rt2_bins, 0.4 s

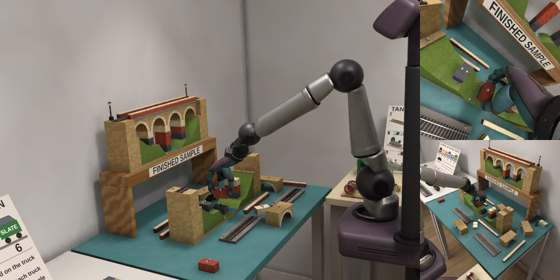R 551 103 98, 0 0 -100, 100 -5 0, 45, tips 15 15 124, 24 75 125, 6 75 125, -10 43 56, -22 42 51. Camera -161 1477 643, 46 -86 -23, -88 -46 -6

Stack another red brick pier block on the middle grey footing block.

0 137 119 108 128 128 128 174 128 128 128 128 128 128 128 128 128 128 128 128 128 128 128
